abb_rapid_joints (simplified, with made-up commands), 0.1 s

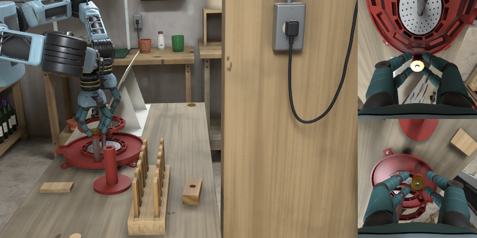R joints 85 40 -105 126 76 -78 -111, 337 -98 137, 0 0 -100, -95 -32 0, 31, tips 18 -23 131, 19 24 131, -19 24 131, -19 -24 131. L joints 105 35 -124 118 89 -62 72, 380 112 137, 0 0 -100, -99 14 0, 20, tips 19 18 132, 19 -18 131, -19 -18 131, -19 19 131. Torso joints 747. Base. Camera 387 -1365 596, 16 93 -33, 98 -18 -3
T_ROB_R: MoveAbsJ [85.1,40.5,-104.8,126.2,76.0,-77.7,-111.1], v10, fine, tool0;
T_ROB_R: g_MoveTo 30.7;
T_ROB_R: Set_thumb [18.4,-23.3,131.1];
T_ROB_R: Set_index [18.6,23.6,131.1];
T_ROB_R: Set_middle [-18.6,23.8,131.2];
T_ROB_R: Set_ring [-18.6,-23.8,131.2];
T_ROB_L: MoveAbsJ [104.8,34.6,-123.9,118.4,89.1,-62.0,72.3], v10, fine, tool0;
T_ROB_L: g_MoveTo 19.7;
T_ROB_L: Set_thumb [18.7,17.7,131.6];
T_ROB_L: Set_index [18.6,-18.2,131.4];
T_ROB_L: Set_middle [-18.6,-17.6,131.5];
T_ROB_L: Set_ring [-18.6,18.5,131.4];
Set_torso [747.1];
Set_base [0.0,0.0,0.0];

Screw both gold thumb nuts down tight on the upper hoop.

T_ROB_R: MoveAbsJ [86.6,40.3,-106.3,126.4,76.5,-76.6,-129.3], v60, fine, tool0;
T_ROB_R: g_MoveTo 21.5;
T_ROB_R: Set_thumb [18.4,-18.2,131.1];
T_ROB_R: Set_index [18.6,18.5,131.1];
T_ROB_R: Set_middle [-18.6,18.7,131.2];
T_ROB_R: Set_ring [-18.6,-18.8,131.2];
T_ROB_L: MoveAbsJ [105.4,34.4,-124.5,118.7,89.0,-61.4,93.0], v30, fine, tool0;
T_ROB_L: g_MoveTo 8.6;
T_ROB_L: Set_thumb [18.7,11.5,131.6];
T_ROB_L: Set_index [18.6,-12.1,131.4];
T_ROB_L: Set_middle [-18.6,-11.5,131.5];
T_ROB_L: Set_ring [-18.6,12.4,131.4];
Set_base [0.2,0.1,0.0];
